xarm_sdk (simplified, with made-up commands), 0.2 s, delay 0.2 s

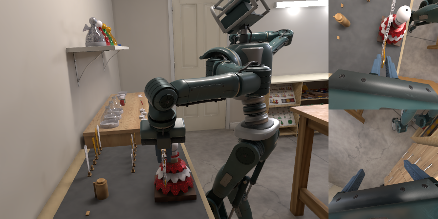R 248 -397 1136, 0 0 -100, 0 100 0, 110. L -13 668 1011, 24 -27 -93, -74 -67 0, 14. Base. Camera -394 1105 1306, 62 -74 -26, -77 -63 -5
right.set_servo_cartesian([248.3, -397.3, 1136.0, -180.0, 0.1, 179.9])
right.set_gripper_position(850)
left.set_servo_cartesian([-12.9, 667.8, 1010.9, 179.8, -20.9, -47.8])
left.set_gripper_position(110)
base.move(0.0, 0.0, 0.0)

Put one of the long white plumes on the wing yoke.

left.set_servo_cartesian([13.7, 681.1, 1055.0, 179.8, -17.4, -47.7])
left.set_gripper_position(156)
base.move(0.1, -0.1, 0.0)
